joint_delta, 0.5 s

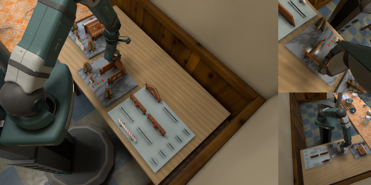R joints -60 52 101 36 -160, 320 402 133, 40 27 -88, -65 -58 -48, 0, tips 20 35 124, 19 50 107, 6 44 68. Torso joints 827. Base. Camera 340 -249 998, 10 45 -89, 100 -5 8

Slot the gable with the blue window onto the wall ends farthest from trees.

R500509497493500500t501503499i500499500m500500501 B500500500
